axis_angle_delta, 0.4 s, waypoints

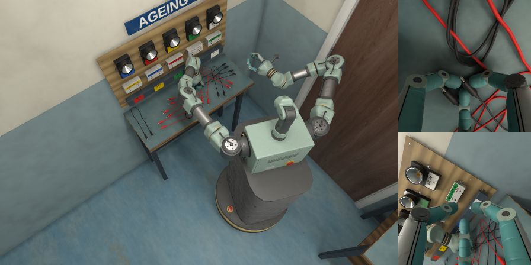R 604 -87 1026, 90 43 0, 0 0 -100, 25, tips 0 -21 146, 18 10 146, -18 10 146. L 642 260 799, 0 0 -100, -46 -89 0, 14, tips 0 17 133, 12 -7 133, -12 -7 133. Base. Camera -439 447 2298, 45 -8 -89, -24 -97 -3

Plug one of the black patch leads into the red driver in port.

right position: 0.0 0.0 0.0; gripper: 2.5; thumb: 0.0 0.0 0.0; index: 0.0 0.0 0.0; middle: 0.0 0.0 0.0
left position: -0.1 0.1 -0.3; rotation: 0.55 0.82 -0.17 0.1; gripper: 0.0; thumb: 0.0 -0.5 -0.3; index: -0.7 0.4 -0.5; middle: 0.7 0.4 -0.5
base: 0.0 0.0 0.0
